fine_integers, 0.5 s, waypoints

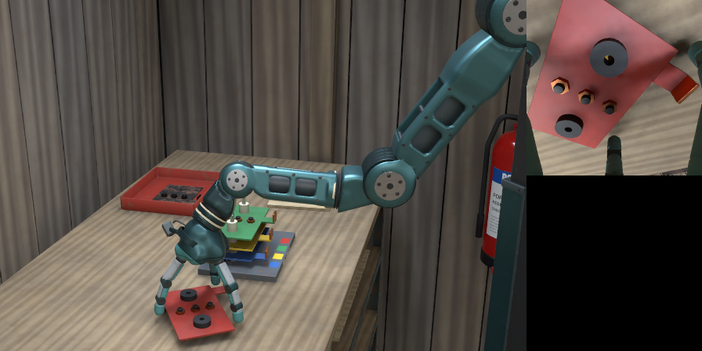R 526 -256 876, 0 0 -100, -99 16 0, 148, tips 0 -84 152, 73 42 152, -73 42 152. Base. Camera 1003 844 1555, -45 -82 -34, -88 48 0
52642,-25619,87594,20321,-23950,-10,14780,0,-8445,15213,7319,4226,15231,-7285,4206,15235,0,0,0

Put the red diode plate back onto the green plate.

52653,-25632,86943,20323,-23960,26,13277,0,-7245,15213,6319,3626,15231,-6285,3606,15235,-28,0,1
